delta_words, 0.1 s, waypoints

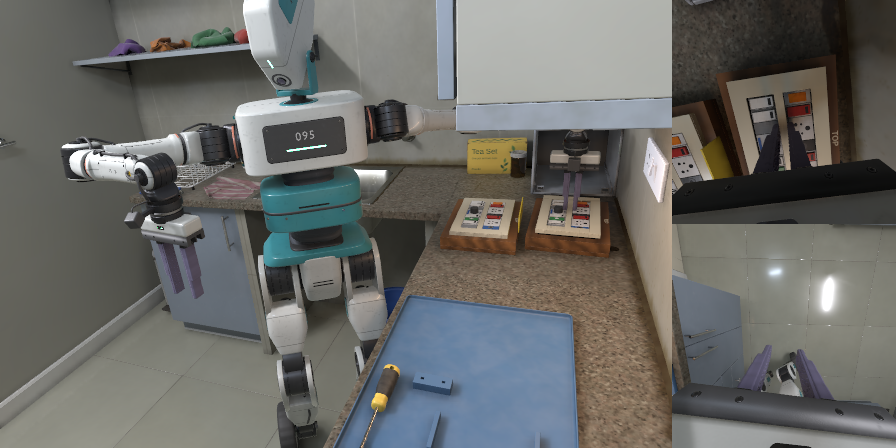R -367 492 878, 0 100 0, -87 0 49, 46. L 650 600 1363, -1 100 0, 90 0 -44, 14. Base. Camera 666, -4 39 92, 99 11 0

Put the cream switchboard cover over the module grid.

R right 1 tipaway 0 L right 0 tipaway 0 open 5 B500500500
